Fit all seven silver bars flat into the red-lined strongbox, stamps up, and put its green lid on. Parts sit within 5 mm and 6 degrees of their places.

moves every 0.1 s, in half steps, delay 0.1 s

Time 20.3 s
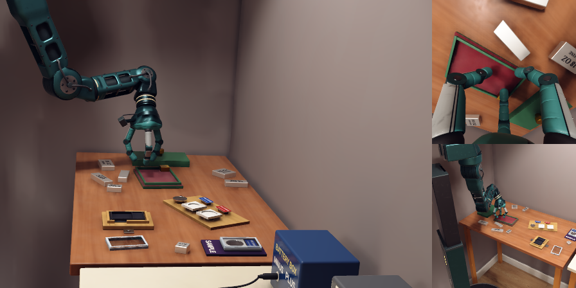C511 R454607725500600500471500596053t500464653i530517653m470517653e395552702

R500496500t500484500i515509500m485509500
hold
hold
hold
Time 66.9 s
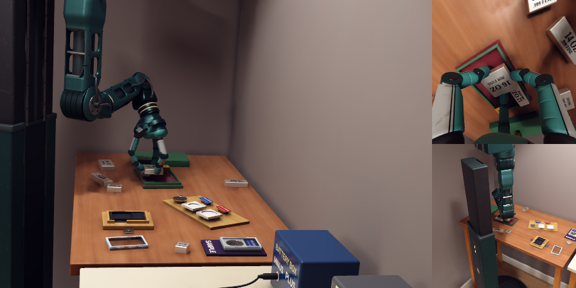C511 R459611711500600500428500570048t500463651i519511650m467519651e417559664

Rt499531486i486492493m534469476
Rt499531486m534469476
R500498500501500498500t499531486m534469476
R502502500t499531486i486493494m534469476
R501506498503502495500t499531486i487493494m534469476
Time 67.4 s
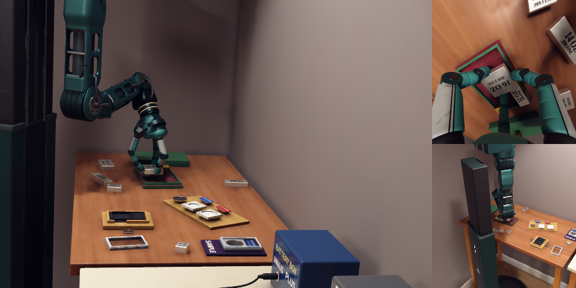C511 R459611711500600500428500570048t500463651i519511650m467519651e417559664

R501506498503502495500t499531486i487493494m534468476
R502506500503500495500t499531486i487493494m533468476
R502506500t499531486i488493494m533468476
R500506500t499531486m533468476
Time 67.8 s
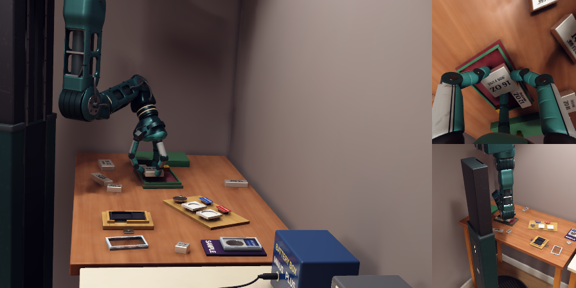C511 R459613711503600502429501570048t500463651i519511650m467519651e416559663

R500504500t499531486i488494495m533468476
R498502500t499531486i489494495m533468476
Rt499531486m533468476
R496498501t499531486i489494495m533467476
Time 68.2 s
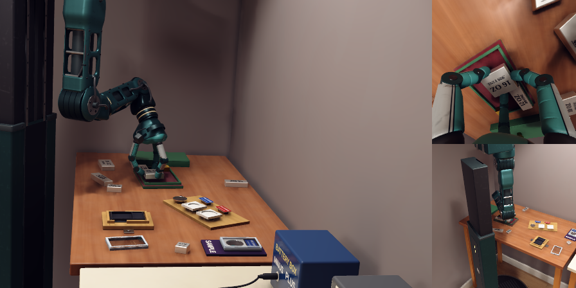C511 R459614711503600502429501570048t500463651i519511650m467519651e416559662

R496498501t499531486i489495495m533467476
R497498503t499531486i490495496m532467476
Rt499531486i490495496m532467476
R500498500t499531486i490495496m532467476
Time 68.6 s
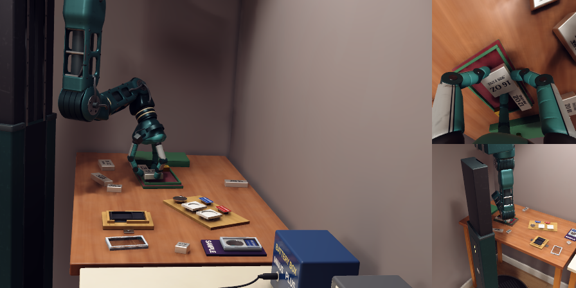C511 R459615711503600502429501570048t500463651i519511650m467519651e416559662

Rt499531486i489495495m532467476
Rt499531486i489495495m532467476
R500500500t499517495i495497498m520483491
Rt500501500i500500501m501500500
Rt500499500i501500500m499500500
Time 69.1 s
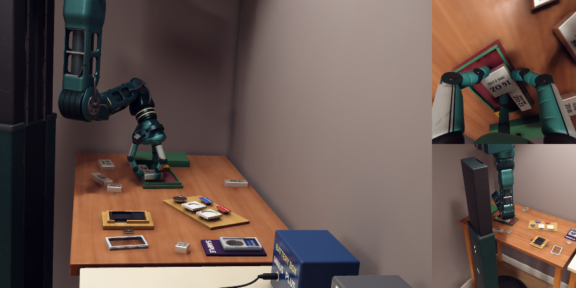C511 R459615711503600502429501570048t500463651i519511650m467519651e416559662

Rt500499500i502501500m499501500
Rt500499500i503501500m499500500
Rt500498500i503502500m498501500
Rt500496500i503502500m497502500
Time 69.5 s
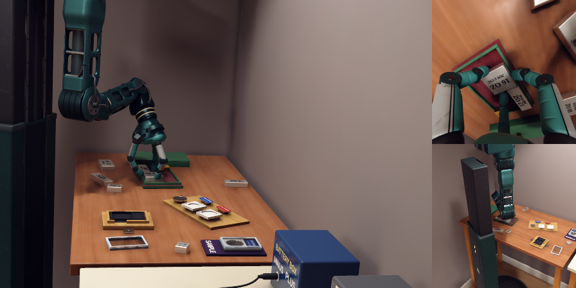C511 R459615711504600502429501570053t500460652i521512651m465520652e416559663

hold
Rt500498500i507504501m499501500
Rt500501500i512507501m501500500
hold
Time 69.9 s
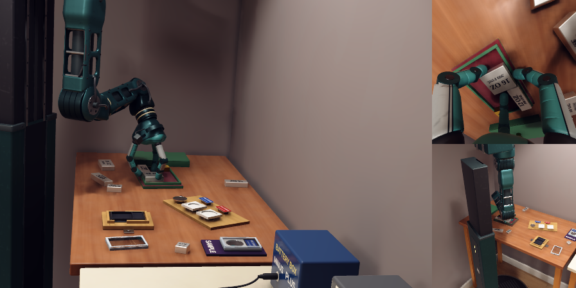C511 R459615711504600502429501570060t500457652i524514651m463522652e416559662

Rt500501501i508505501m501499501
hold
hold
hold
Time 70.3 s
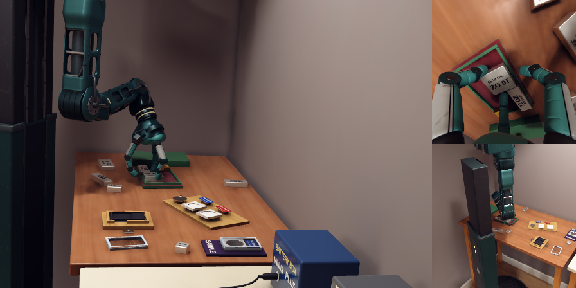C511 R459615711504600502429501570067t500458653i536521652m464521653e416559662

R500494500
R500488500
R500482500
R500480500t500498500i503501500m498501500
R503486497t500492500i507504500m493504500
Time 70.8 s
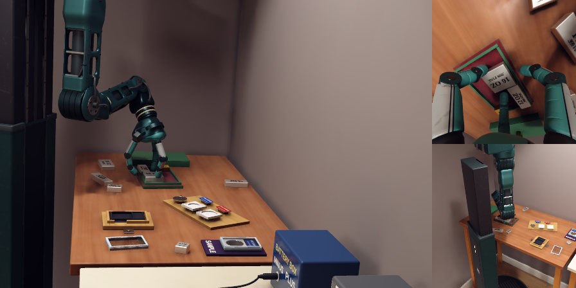C511 R459613711504600502429501570067t500458653i536521652m464521653e416559662

R507494494i507504500
R515500486m494503500
R520500480
R523500478
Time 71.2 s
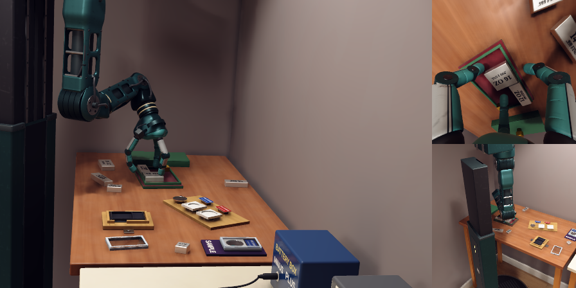C511 R460611710504600502429501570081t500451653i542524652m458524653e416559662

R525500477
R525500477
R524500479
R517500485
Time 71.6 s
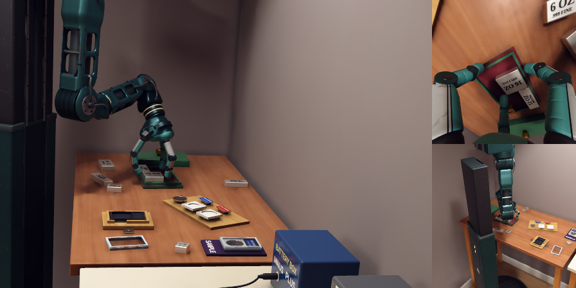C511 R465611705503600502429501570083t500450653i543525652m457525653e414558661

R510500491
R505506497
R502512500
R500516500
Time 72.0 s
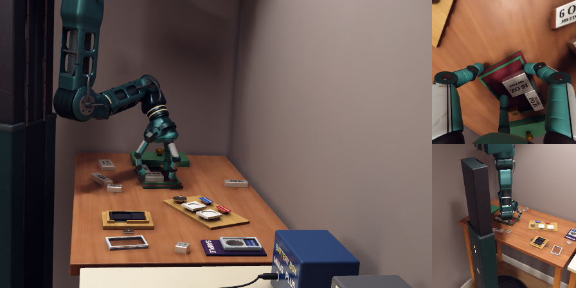C511 R468611703503600502429501570083t500450653i543525652m457525653e414558661

R500516500
R498512499
R496506499
R493502498
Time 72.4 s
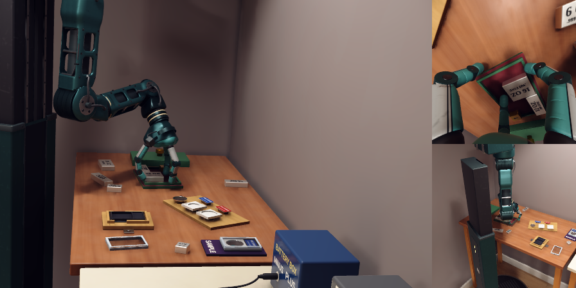C511 R468614703504600502429501570083t500450653i543525652m457525653e414558661

R491502498
R491500496
R489500497
hold
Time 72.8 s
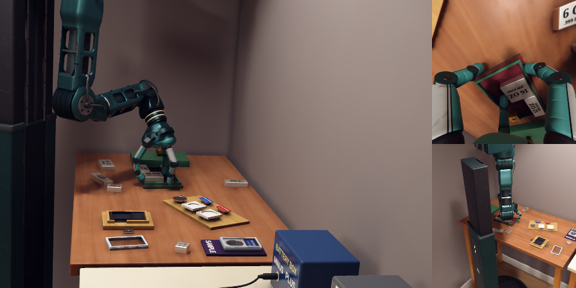C511 R467615702504600502429501570084t500450653i543525652m456526653e413558660

R491502498
Rm502499500
hold
Rm503498500
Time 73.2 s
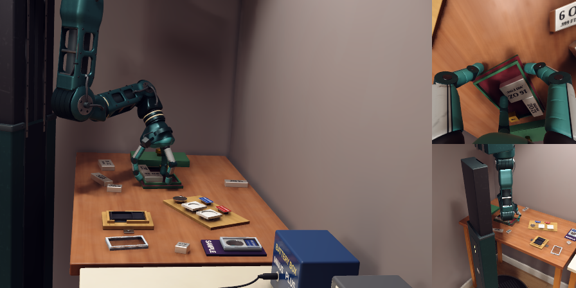C511 R466615702504600503429501570085t500450653i543525652m454526653e413558659

R496500499
Rm504498500
hold
R498500499m505497499
R502496500
R508490500
R511476501498500500500m504498500
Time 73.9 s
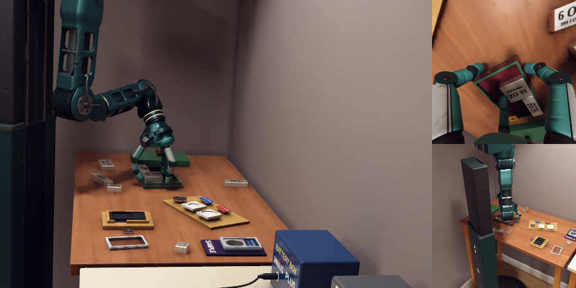C511 R466614702504600502429501570083t500450653i543525652m456525652e413558659

R514462505t500502500i498499500
R532456510500502500500t500504499i495497499m504497500
R553462515500504502500t500502500i499499500m499500501
R585474524499508502500
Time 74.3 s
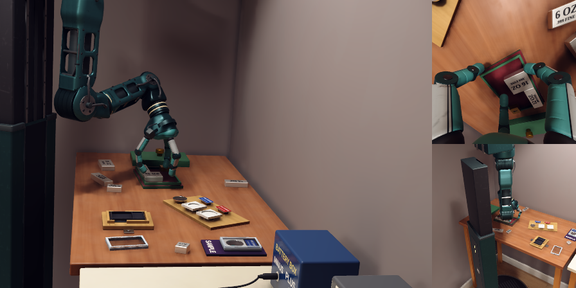C511 R469608703504600502429501571078t500452653i541524652m460523652e415559663

R609488532499508502500
R625496536498508500500
R631498535498508500500
R629498535498510500500
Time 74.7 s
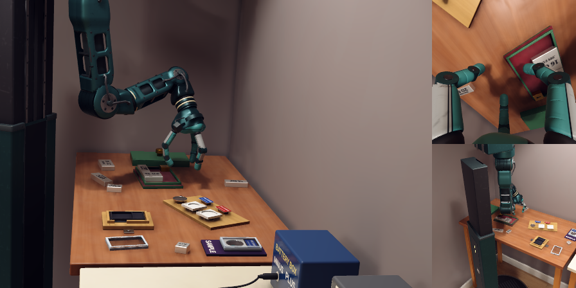C511 R490604709502600501433500574078t500452653i541524652m459524653e429558678

R624500534500510500500
R611508529500508500500
R591518524500508500500
R562526517
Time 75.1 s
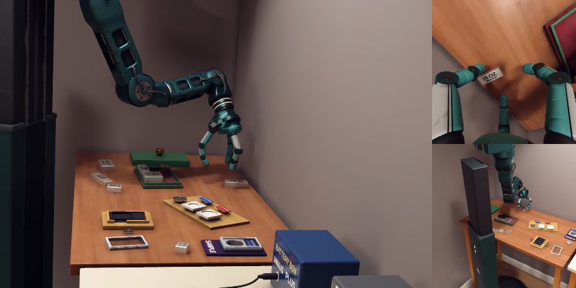C511 R516605716500600500438500579078t500452653i541524652m459524653e451549691

R534530510
R511524503500502500500
R500514502
hold
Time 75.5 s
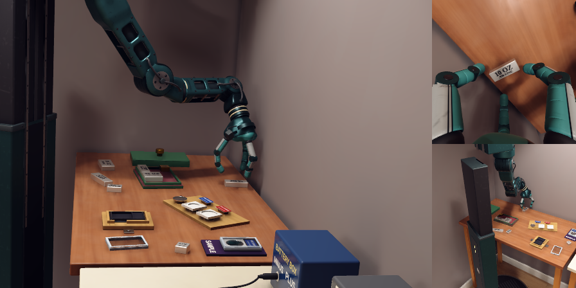C511 R525610719499600500440500580078t500452653i541524652m459524653e460543696

hold
hold
hold
hold
R500504498
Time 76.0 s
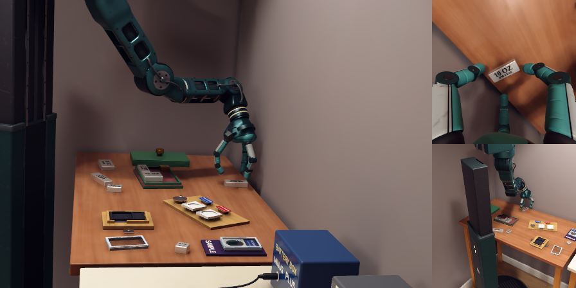C511 R525611719500600500441500580078t500452653i541524652m459524653e460543696

R500508498
R500516498
R500524500
R500528500500500498500
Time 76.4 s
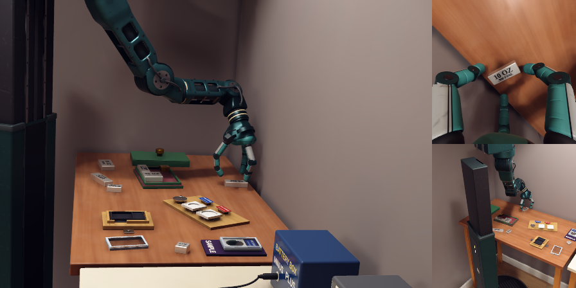C511 R524613719500600500441500580078t500452653i541524652m459524653e460543696

R500528500
R500520500
R500512500
hold
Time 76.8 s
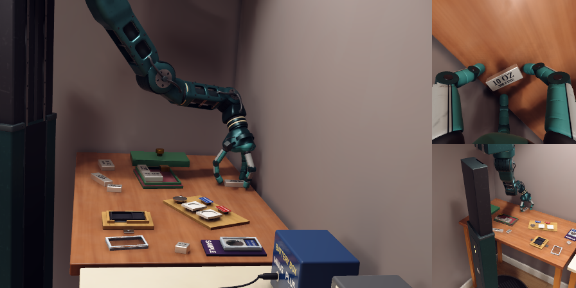C511 R524618719500600500441500580078t500452653i541524652m459524653e461542697

hold
hold
Rt500505500i496498500m504497500
hold
Rt500505500i496498500
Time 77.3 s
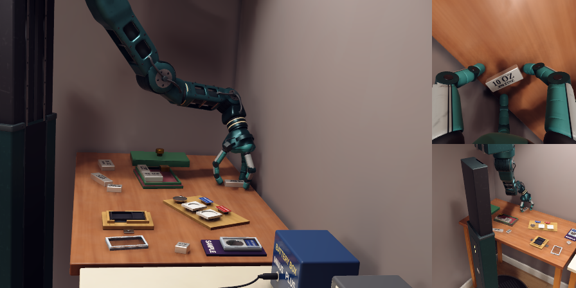C511 R524618719500600500441500580077t500453653i541524652m460523653e461542697

Rt500505500i496498500m505497500
Rt500505500i496498500m505497500
Rt500506500i496498500m505497500
Rt500506500i496498500m505497500
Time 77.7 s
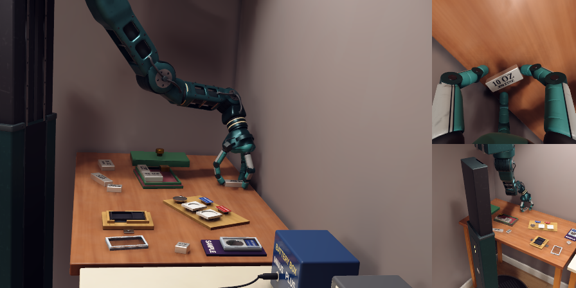C511 R524618719500600500441500580065t500460653i536521652m465520653e461542697

Rt500506500i501500500m505497500
Rt500506500m505497500
Rt500506500m505497500
Rt500506500m505497500
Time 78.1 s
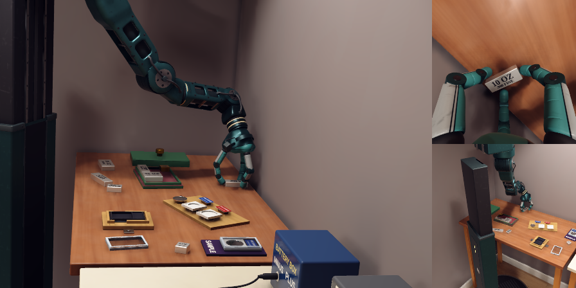C511 R524618719500600500441500580055t500467653i536521652m471517653e461542697

Rt500506500m505497500
Rt500506500m505497500
Rt500506500m505497500
Rt500506500m505497500
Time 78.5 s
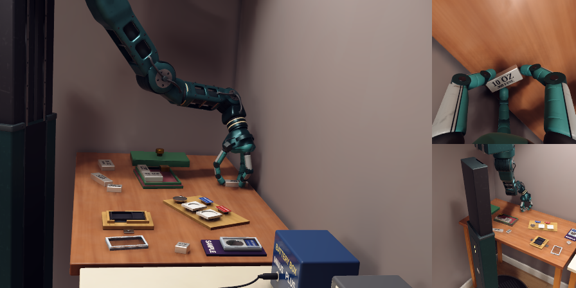C511 R524618719500600500441500580046t500475653i536521652m477513653e461542697

Rt500501500m505497500
Rt500507497i491495498m509495496
Rt500519491i476486492m523487486
Rt500528484i465480483m533481475
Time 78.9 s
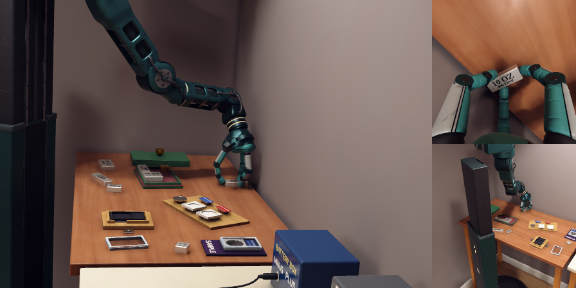C511 R524618719500600500441500580040t500478653i534520652m480512653e461542697

Ri467481484
Ri473484487m531482478
Rt500522488i481489492m526484483
Rm526484483
Rm526483483
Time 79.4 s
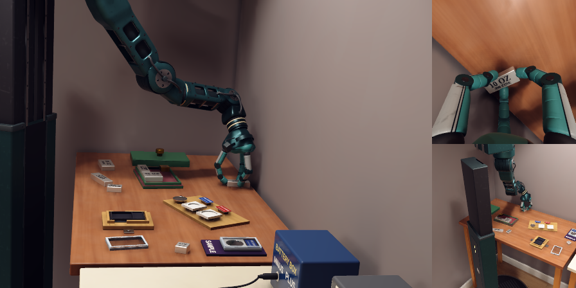C511 R524619719500600500441500580034t500479652i528516651m481511652e461542697

Rm526483483
R500496500t500523488m526483483
R500490500m525482483
R500478500501500498500m525482483
R498460500504502493500m525481483
R493446504507514488500i482489493m525481483
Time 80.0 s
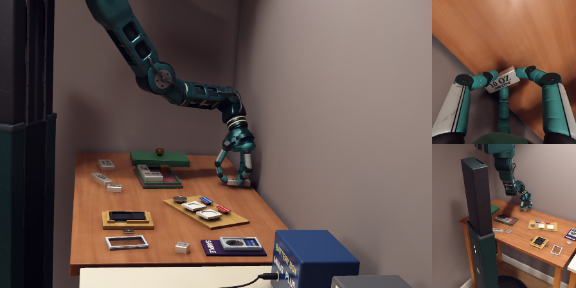C511 R525617719501600500441500580034t500479652i528516651m481511652e460543697

R486434510513532480500t499523488i482489493m525481483
R478436520522552474500t499526486i478486490m528479479
R472444528534570471500t499528483i474484487m531477475
R468456535546580472500t499531481i471482484m534475471
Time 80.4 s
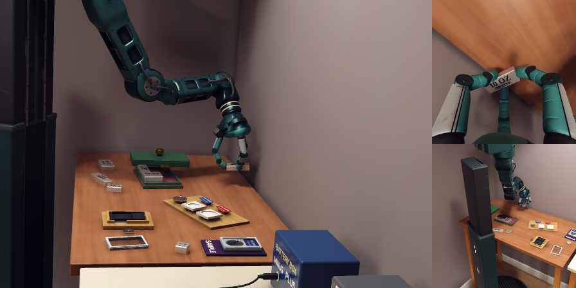C511 R522605721515598508459499591034t500479652i528516651m481511652e453548693

R469470539556582475500t499531481i471482484m534475471
R469480541560582485500t499531481i472483485m534475471
R471486540563578496500t499531481i472483485m534475471
R471490540562574509500t499531481i472483485m534474471
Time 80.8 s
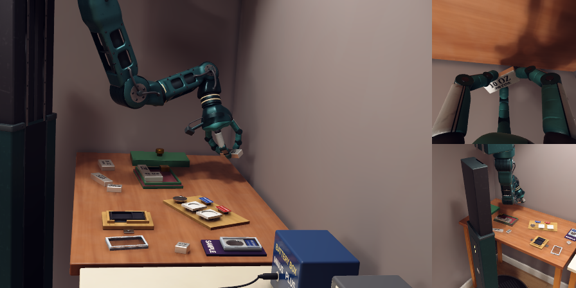C511 R516598729542587526512466593033t500479652i528516651m481511652e444553689

R471494540561572520500t499531481i472483486m534474471
R471496540557572529500t499531481i473483486m533474471
R471498540551572538500t499531481i473483486m533474471
R469500541543572547500t499531480i474484486m533474470
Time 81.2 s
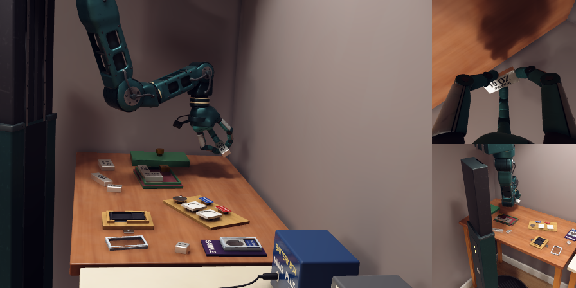C511 R510596738550579537559438553033t500479652i527516651m481511652e441554686

R469502541536572553500t499531480i474484486m534473470
R469506541527574557500t499530481i475484487m534473470
R471512540514578562500t499530482i475484487m534473470
R463514532502582564500t499530482i475484487m533473470
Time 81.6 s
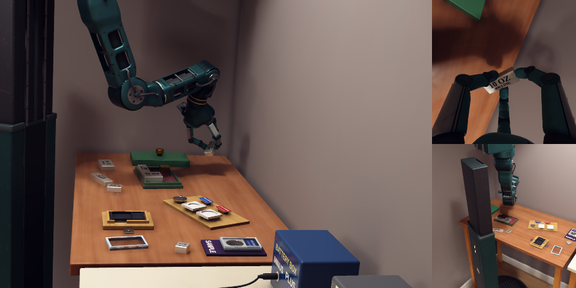C511 R503597746539586534591460498033t500479652i527516651m481511652e445553688

R446518516491584560500t499530482i475485488m533473470
R423518491482576552500t499530482i476485488m533473470
R401516461479562540500t499530482i476485488m533472470
R393516439482540527500t499530481i476485488m533472470
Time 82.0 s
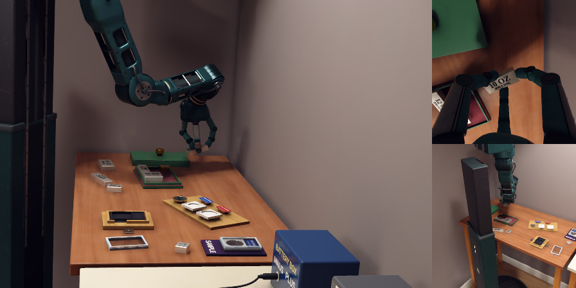C511 R492602749513598513584496445033t500479652i527516651m481511652e447551691

R397520427486520516500t499530481i476485488m532472470
R417524435492508508500t499530482i477485489m532472471
R444528452495502503500t499530482i477485489m532472471
R471526474t499530482i477486489m532472471
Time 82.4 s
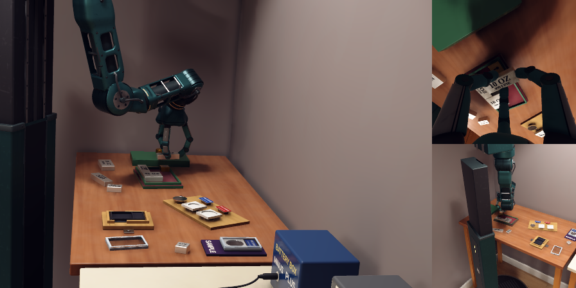C511 R471606736501600501572500430033t500479652i527516651m481511652e433557680

R489518490499500502500t498530481i478486489m532472470
R498508499t498530481i478486489m532471470
Rt498530482i478486490m532471471
R500498500t498530482i478486490m532471471
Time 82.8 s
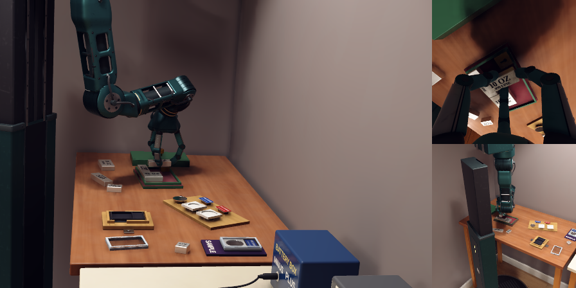C511 R467610732500600500571500430033t500479652i527516651m481511652e429558677

Rt498530482i479486490m532471471
Rt498530482i479486490m532471471
Rt498530481i479487490m531471470
Rt498530481i479487490m531471470
Rt498530482i480487491m531471471
Rt498530482i480487491m531471471
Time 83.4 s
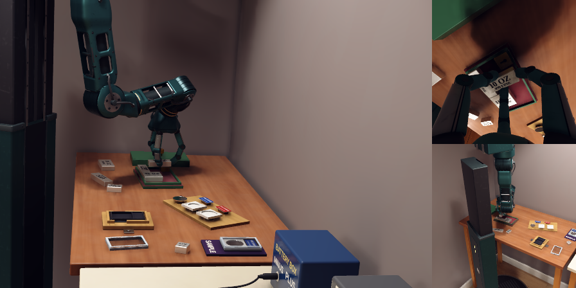C511 R467610732500600500571500430033t500479652i527516651m481511652e429558677

Rt498530482i480487491m531470471
Rt498530482i480487491m531470471
R501500498t498530481i481487491m531470471
R503504497t498530482i481488492m530470471
R503508497t498530482i481488492m530470471
R503508495499500502500t498530482i482488492m530470471
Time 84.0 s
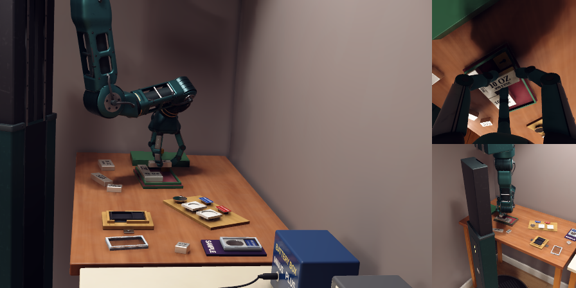C511 R467611732500600500571500430033t500479652i528516651m481511652e429558677

R501506496t498530482i482488492m530470471
R500506498t498530482i482488492m530469471
R498506499t498530481i482488492m530469471
R496506499t498530482i483488493m530469471
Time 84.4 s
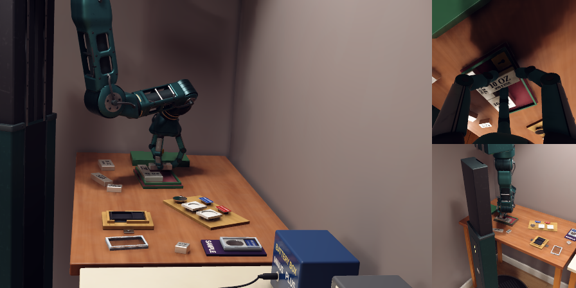C511 R468613731499600499571500430033t500479652i528516651m481511652e430558677

R496506499t498530482i483488493m530469471
R496506501t498530482i483488493m530469471
R499504502t498530482i483488493m530469471
R499502502t498530481i483488492m530469471
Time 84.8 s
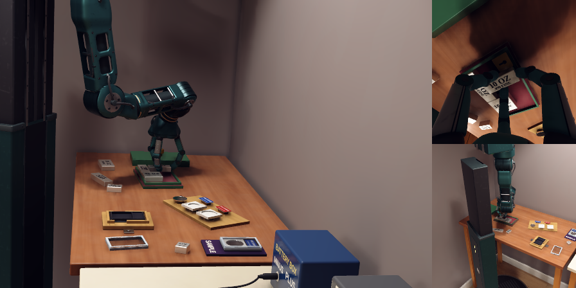C511 R467615732499600499571500430033t500479652i528516651m481511652e429558677

R500500502t498530482i483488493m530469471
Rt498530482i483488493m530469471
Rt498530482i483488493m530469471
Rt498530482i483488493m530469471
Rt498530482i483488493m530469471
R500500500t499516492i491494497m519484488
Rt500500499i499500500m501500500
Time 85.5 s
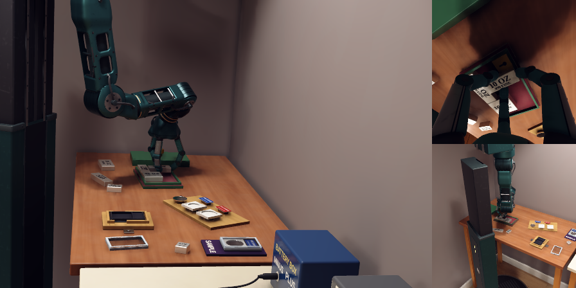C511 R467615732499600499571500430033t500479652i528516651m481511652e430558677

Rt500499500i501500500m499500500
Rt500499500i502501500m499500500
R500500500500500500500t500499500i502501500m499500499
Rt500498499i503502500m499501499
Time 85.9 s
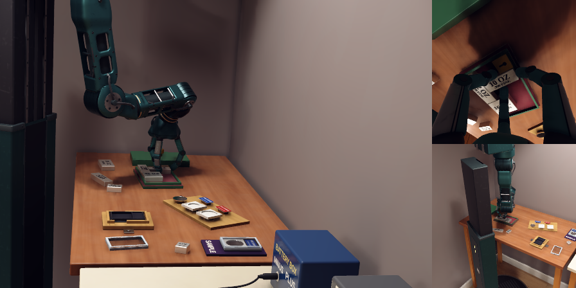C511 R467615732499600499571500430038t500477652i529517651m479512653e430558677

Rt500488500i508505501m490506500
Rt500487500i507504501m489507500
Rt500491501i504502501m492505500
Ri500500501m497502500
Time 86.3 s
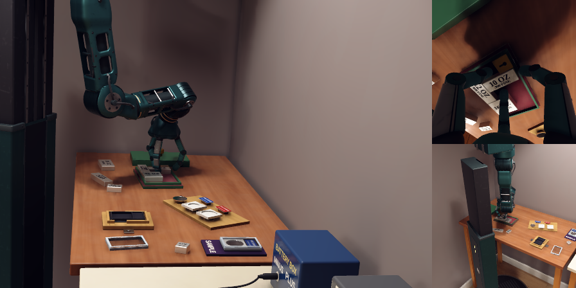C511 R467615732499600500571500430057t500465652i536521652m470517652e430558677

Ri498499500
Ri496498500m501500500
Ri496498500
Ri496498500
hold
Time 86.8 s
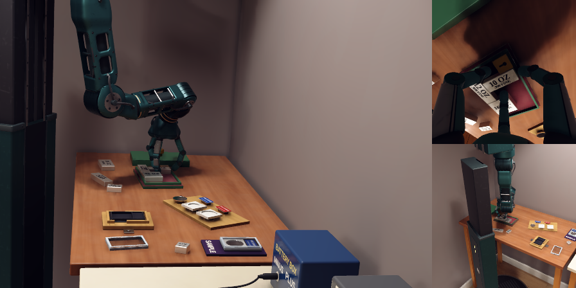C511 R467615732499600500571500430056t500464653i532519652m469518652e430558677

R500498500
R500492500
R500482498
R500468494500502500500
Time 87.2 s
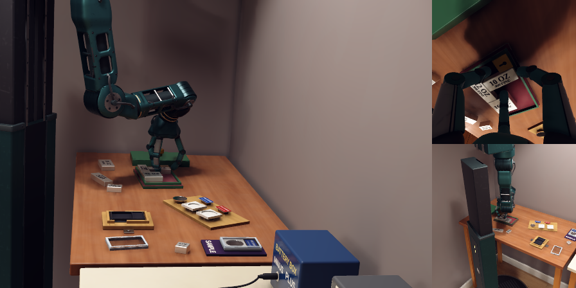C511 R467614732499600499571500430055t500464653i531518652m469518652e430558677

R501460481500510500500t500505500i496498500m504498500
R505456462500520500500
R510464433500532500500i496498500m504498500
R515478405500542500500t500503499i496498499m504498499
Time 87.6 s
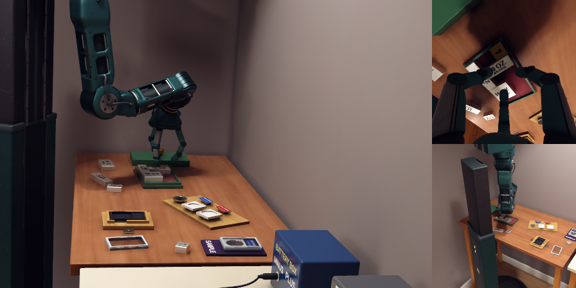C511 R468606726499600500564500423047t500469653i528516652m472516652e428558675

R518492384498546500500t500509497i489494496m510494496
R518498376498548499500t500502500i498499500m502499500
R519500371498550499500t500498501i502501501m498501501
R519500371500550498500
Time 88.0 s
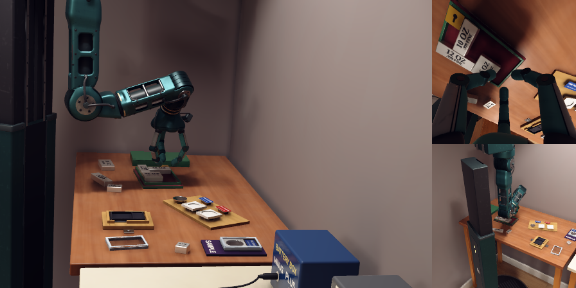C511 R472604702499600500535501406035t500474651i522513651m478513651e417559668

R521500371499548496500
R521500371497548497500
R520500369495550497500
R522500368497550497500
